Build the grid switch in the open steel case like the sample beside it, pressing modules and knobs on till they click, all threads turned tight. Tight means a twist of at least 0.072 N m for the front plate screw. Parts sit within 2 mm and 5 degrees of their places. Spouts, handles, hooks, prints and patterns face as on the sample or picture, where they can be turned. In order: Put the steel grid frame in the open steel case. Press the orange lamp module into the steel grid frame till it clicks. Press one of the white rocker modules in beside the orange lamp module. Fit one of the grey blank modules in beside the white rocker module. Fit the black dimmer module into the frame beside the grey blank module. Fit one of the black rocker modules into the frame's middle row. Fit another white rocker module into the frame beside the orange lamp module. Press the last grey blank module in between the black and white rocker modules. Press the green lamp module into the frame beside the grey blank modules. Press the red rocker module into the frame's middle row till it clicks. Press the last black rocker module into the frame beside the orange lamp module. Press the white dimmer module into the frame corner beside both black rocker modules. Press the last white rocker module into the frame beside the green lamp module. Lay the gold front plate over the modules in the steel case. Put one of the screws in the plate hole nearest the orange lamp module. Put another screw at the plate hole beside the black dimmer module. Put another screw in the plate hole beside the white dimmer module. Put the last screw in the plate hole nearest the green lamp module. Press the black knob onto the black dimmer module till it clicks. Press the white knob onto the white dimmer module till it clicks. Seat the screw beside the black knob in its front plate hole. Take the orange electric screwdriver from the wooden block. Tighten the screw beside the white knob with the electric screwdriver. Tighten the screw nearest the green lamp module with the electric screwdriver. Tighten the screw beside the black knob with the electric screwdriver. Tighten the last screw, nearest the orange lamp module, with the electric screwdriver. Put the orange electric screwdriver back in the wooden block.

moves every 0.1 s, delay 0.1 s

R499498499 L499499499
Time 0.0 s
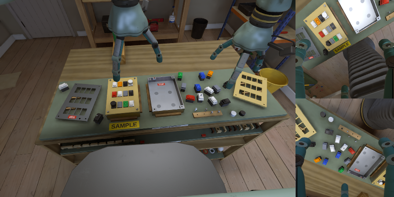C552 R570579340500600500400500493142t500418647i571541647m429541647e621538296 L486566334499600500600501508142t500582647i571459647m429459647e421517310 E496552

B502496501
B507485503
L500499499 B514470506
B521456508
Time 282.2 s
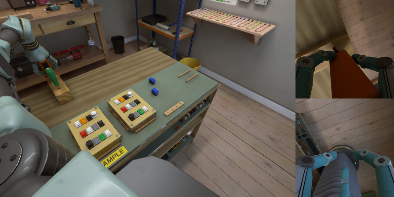C546 R628609265500600500486500401038t500473646i523514646m477513647e638547194 L363607406485596523426474562039t500523643i527485646m475488646e392551324 E536546

L501450498t500497499
L504450498i469510485m531507484
L521457495500502501500t500498499
L541468492500505500500i469509485
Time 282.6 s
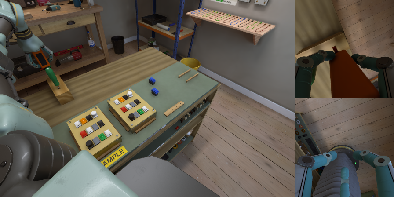C546 R628610265500600500486500401038t500473646i523514646m477513647e637547195 L363593406485596523426474562039t500523643i527485646m475487646e393548326 E536546

L559481489499508500500t500498500
L569490486499509500500t500499500m531506484
L574495485498510500500i469508485
L575497485498510499500
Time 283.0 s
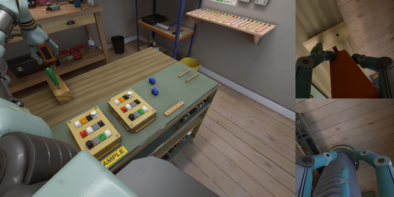C546 R628610265500600500486500401038t500473646i523514646m477513647e637547195 L380587404486596524431474567039t500524643i527485646m475487646e389550321 E536546

L576498486498510499500t500499500i468508485m531505484
L576498486498510498500t500501500
L576498486498510499500i468507485m532505484
L576497485498510499500
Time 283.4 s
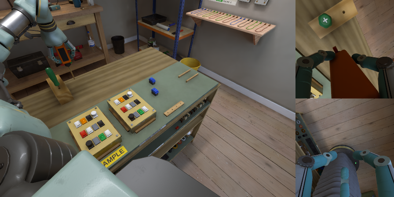C546 R628610265500600500486500401038t500473646i523514646m477513647e637547195 L402588400489597523438475575040t500525643i527485646m475487646e389550322 E536546

Re499500502 L576497485498510499500e515491515
L575497485498510499500i469506486e518489516
L575497486499510498500t500500501
L574497486499510499500t500501501i468506485
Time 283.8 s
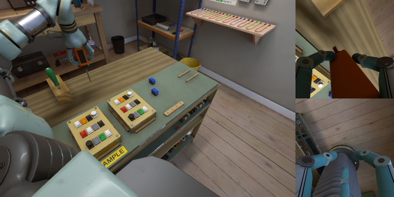C546 R628610265500600500486500401038t500473646i523514646m477513647e637547195 L425588397492597522446477581040t500525643i527485646m475487646e393547327 E536546

L574497486499510499500
L575497486498510499500
L575498486498510499500
L574498486498509499500t500499500
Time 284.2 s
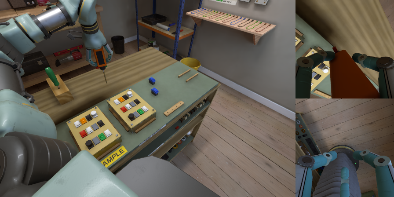C546 R628609265500600500486500401038t500473646i523514646m477513647e637547195 L448587393495597522455478587041t500526644i527484646m475487646e402544334 E536546

L568499487498509499500
L559501488499508499500
L542508491
L525514494
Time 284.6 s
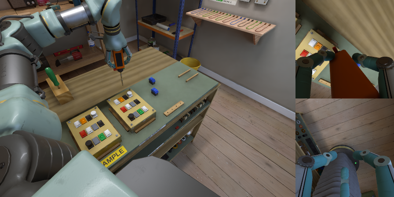C546 R628609265500600500486500401038t500473646i523514646m477513647e637547194 L468588390497598521463480591040t500526644i527484646m475487646e412542340 E536546

L511513496
hold
hold
Lt500501500
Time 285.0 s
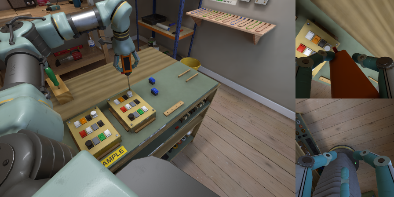C546 R628609264500600500486500401038t500473646i523514646m477513647e637547194 L473592389498598521464480591040t500526644i527484646m475487646e414543341 E536546

hold
hold
L498498499503500500500
L496499500505500500500t500499500
L496500500
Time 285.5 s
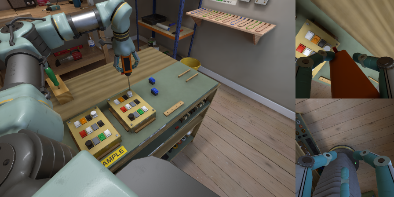C546 R628609264500600500486500401038t500473646i523514646m477513647e637547194 L472592389498597523464478591041t500527644i527484646m475487646e413544341 E536546

L498500499
L499502499502500500500
L500503499
L500506499
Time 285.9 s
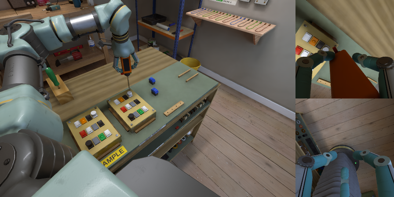C546 R628609265500600500486500401038t500473646i523514646m477513647e637547194 L472593390498597525464476590041t500526644i527484646m475487646e412545340 E536546

L500507498
L500508498
L499509498
L499509499i469506486
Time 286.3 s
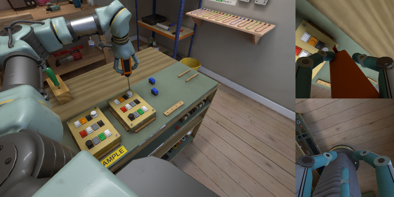C546 R628609265500600500486500401038t500473646i523514646m477513647e637547195 L472594390498597526464475590040t500526644i527485645m475488646e412545341 E536546

hold
L499509500499500500500t500501500
hold
hold
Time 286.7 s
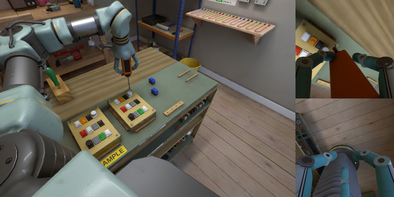C546 R628609265500600500486500401038t500473646i523514646m477513647e637547196 L472595390499597526464476590041t500527644i527485645m475488645e412546341 E536546

Lt500499500
hold
L498508500
hold
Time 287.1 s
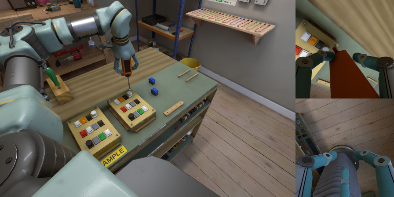C546 R628609265500600500486500401038t500473646i523514646m477513647e637547196 L473595390499597525464476590040t500527644i527485645m475489645e412546341 E536546

Lm532503485
hold
hold
L498508500
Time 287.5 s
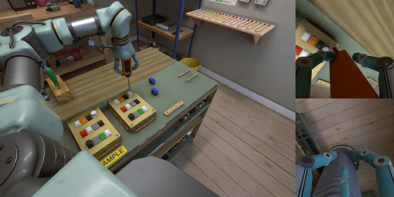C546 R628609265500600500486500401038t500473646i523514646m477513647e637547196 L473595390499597525464476590040t500526644i527485645m475489645e412546341 E536546

hold
hold
hold
hold
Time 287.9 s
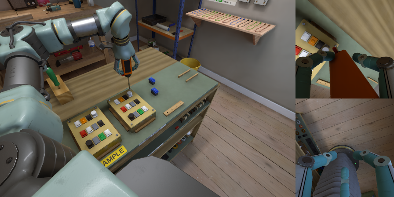C546 R628609265500600500486500401038t500473646i523514646m477513647e637547196 L473595390499597525464476590040t500526644i527485645m475489645e412546341 E536546

hold
hold
hold
hold
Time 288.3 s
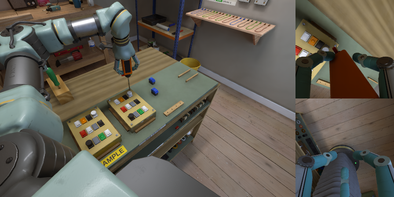C546 R628609265500600500486500401038t500473646i523514646m477513647e637547196 L473595390499597525464476590040t500526644i527485645m475489645e412546341 E536546

L498508500
hold
hold
hold
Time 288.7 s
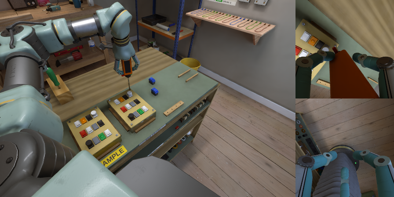C546 R628609265500600500486500401038t500473646i523514646m477513647e637547196 L473596390499597525464476590040t500526644i527485645m475489645e412546341 E536546

hold
Li470507487
hold
hold
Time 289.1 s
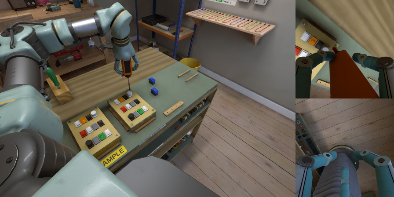C546 R628609265500600500486500401038t500473646i523514646m477513647e637547196 L473596390499597525464476590040t500526644i526484645m475489645e412546341 E536546

hold
L498501500501499500500i474513489m534497485
L498495499501497500500i479520491m534492485
L499494498501493500500t499498499i482524491m534490485
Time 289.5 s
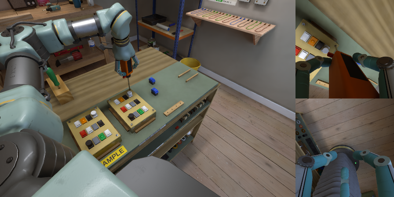C546 R628609265500600500486500401038t500473646i523514646m477513647e637547195 L472596390498597525462476589041t500527645i516469642m475501644e412546341 E536546

L499493497501490501500t499496499i487531492e505493502
L499493497501487501500t499496499i488534492
L499493497501486501500t499496499i488535491m533488486
L500493498501486501500t499496498i488535490
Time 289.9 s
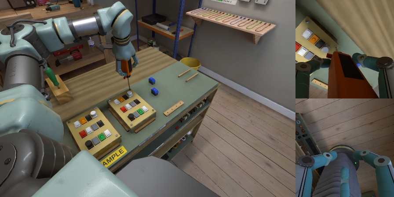C546 R628609264500600500486500401038t500473646i523514646m477513647e637547194 L472595389495597524450477584040t500526645i519471644m476500644e413544341 E536546

L500493499502488501500t499495498i487535489
Lt499495498i485535488m532489486
Lt499495498i484535488
Lt499495498i484536487m530490486
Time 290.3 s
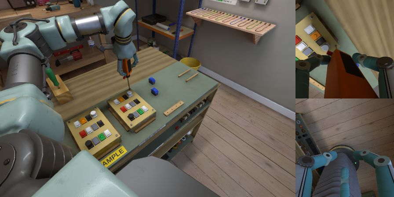C546 R628609264500600500486500401038t500473646i523514646m477513647e637547194 L472595389492597523441477577040t500526644i524474645m479497644e414544342 E536546

Lt499494498i483537487
Lt499494498i484537487m529490487
Lt499495498
L499495499501501501500t499495498i482535486
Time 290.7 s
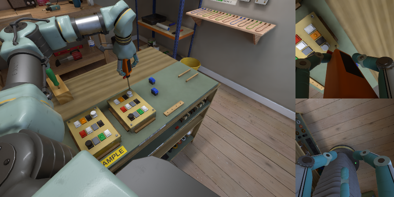C546 R628609264500600500486500401038t500473646i523514646m477513647e637547194 L472595389492597523440477577039t500526644i527477645m479497644e414544342 E536546

L499496499501497501500t499494498
L499497499501492501500t499494498m528490487
L499497499501492501500t499494498
Lt499494498
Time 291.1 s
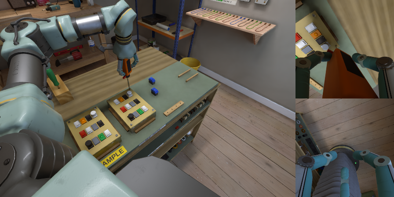C546 R628609264500600500486500401038t500473646i523514646m477513647e637547194 L472595389490597522435477572038t500525644i530480646m480496644e415544342 E536546

Lt499495498m527491488
Lt499495498
Lt499495498
Lt499495498
L499497499501502501500t499495498
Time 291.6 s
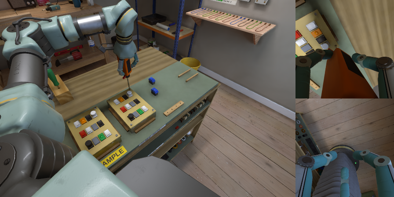C546 R628609264500600500486500401038t500473646i523514646m477513647e637547194 L472595389490597522432477570038t500525644i532483646m480495644e416544342 E536546

L499497499501497501500t499496498
L499497498501493501500t499496498i476527485m526492488
L499497498501492501500t499496498
Li475526485
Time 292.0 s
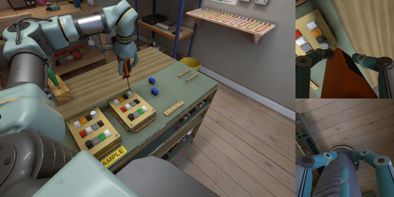C546 R628609264500600500486500401038t500473646i523514646m477513647e637547194 L472595389489597521429477567038t500525644i533485646m481494644e416544343 E536546

Li474524485
Li473523485m524493489
Lt500497499i472523485
hold
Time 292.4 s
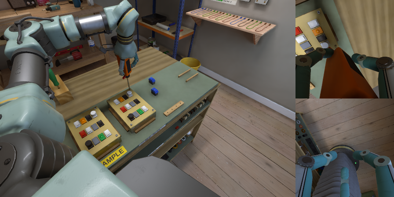C546 R628609264500600500486500401038t500473646i523514646m477513647e637547194 L472595389488597521426477563037t500524644i534486646m482493644e417544343 E536546

L499497499501501501500i471522485
L499497498501496501500i471522484
L499497498501492501500t500498499i470522484
L500497498501492501500i470521484
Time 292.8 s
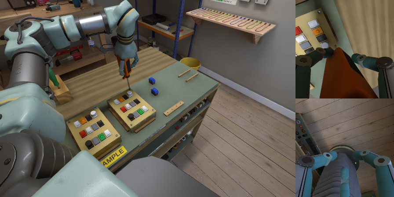C546 R628609264500600500486500401038t500473646i523514646m477513647e637547194 L472595389487597521425477562037t500524644i534486646m482492644e417544343 E536546

Li469520484
Lt500499500i468519483m523495489
L499496498i467518483m523496489
hold
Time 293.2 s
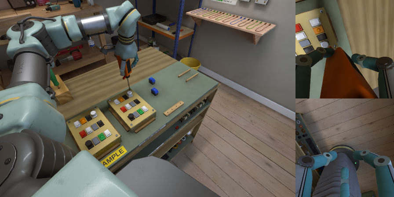C546 R628609264500600500486500401038t500473646i523514646m477513647e637547194 L472595389485597521421476556037t500524643i533487646m481491644e418544343 E536546

Li467517483
L500496499500500501500i467517483m524497489
L500496501498496501500i467516483
L500497503496491501500t501500500
L500497503496487500500i467515484m524498489
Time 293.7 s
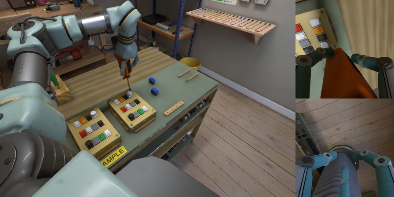C546 R628609264500600500486500401038t500473646i523514646m477513647e637547194 L472595389484597520420476555037t500523643i533487646m481490644e418544343 E536546

L500496501497484500500t501501500i466514483
L499496499499483500500i465513483
L499496498499484500500t501501500m524501488
L499496497499488500500t500492496i470509487m520512488
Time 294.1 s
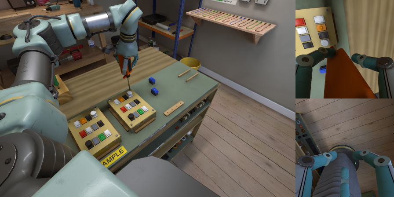C546 R628609264500600500486500401038t500473646i523514646m477513647e637547194 L471595390482597514411478540038t500524644i531491646m480487645e422543345 E536546

hold
Li470507487
L500499499500499501500t500495498m524508488
Li472507488
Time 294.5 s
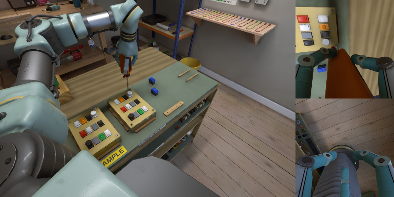C546 R628609264500600500486500401038t500473646i523514646m477513647e637547194 L471595390481597512409478535035t500522642i530491645m478491644e422543345 E536546

L500498499m525506488
L500496498500501500500t500491496i468510484m529509484
L503489494500503500500t500488494i464512480m533511480
L507482490500506500500t500487494i463513479
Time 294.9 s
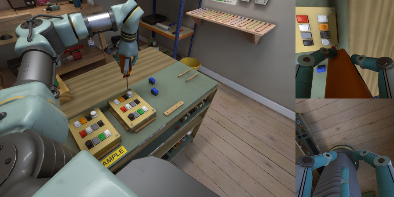C546 R628609264500600500486500401038t500473646i523514646m477513647e637547194 L471595390480597512409477535035t500521642i530492645m478490644e423543345 E536546

L516482480500512499500t500488495m533512479
L525486470500519499500t500489495i462512479m533512479
L532492462499524499500
L535496458499526499500m534512479
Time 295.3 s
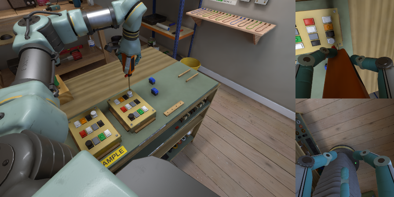C546 R628609264500600500486500401038t500473646i523514646m477513647e637547194 L478591383483597515416478549034t500521641i530492645m479489644e423541345 E536546

L536497457499527499500
L535498457499527498500i461511479
L535498457499527498500t500490496m534512479
L535498457499527498500
